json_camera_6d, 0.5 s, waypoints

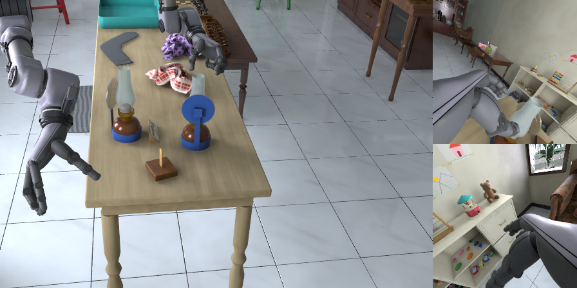R -283 89 983, 57 82 -6, -73 47 -49, 96, tips 15 -12 123, 26 105 124, 5 106 125, -16 106 122, -40 102 103. L -35 -237 1599, -20 86 -47, -97 -12 19, 64, tips 16 -7 125, 24 -86 125, 5 -86 125, -11 -40 66, -27 -38 59. Base. Camera 889, 6 -84 -54
{"right": {"position": [-0.283, 0.089, 0.983], "rotation": [0.372, -0.329, -0.868, -0.730, 0.475, -0.492], "gripper": 0.096, "thumb": [0.015, -0.012, 0.123], "index": [0.026, 0.105, 0.124], "middle": [0.005, 0.106, 0.125], "ring": [-0.016, 0.106, 0.122], "little": [-0.040, 0.102, 0.103]}, "left": {"position": [-0.035, -0.237, 1.599], "rotation": [-0.103, -0.494, -0.863, -0.974, -0.125, 0.188], "gripper": 0.064, "thumb": [0.016, -0.007, 0.125], "index": [0.024, -0.086, 0.125], "middle": [0.005, -0.086, 0.125], "ring": [-0.011, -0.040, 0.066], "little": [-0.027, -0.038, 0.059]}, "base": [0.000, 0.000, 0.000]}

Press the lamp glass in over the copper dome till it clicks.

{"right": {"position": [-0.283, 0.089, 0.983], "rotation": [0.372, -0.329, -0.868, -0.730, 0.474, -0.492], "gripper": 0.096, "thumb": [0.015, -0.012, 0.123], "index": [0.026, 0.105, 0.124], "middle": [0.005, 0.106, 0.125], "ring": [-0.016, 0.106, 0.122], "little": [-0.040, 0.102, 0.103]}, "left": {"position": [-0.035, -0.239, 1.601], "rotation": [-0.102, -0.492, -0.865, -0.975, -0.124, 0.186], "gripper": 0.065, "thumb": [0.016, -0.006, 0.125], "index": [0.024, -0.086, 0.125], "middle": [0.005, -0.087, 0.125], "ring": [-0.011, -0.040, 0.065], "little": [-0.027, -0.038, 0.059]}, "base": [0.000, 0.000, 0.000]}
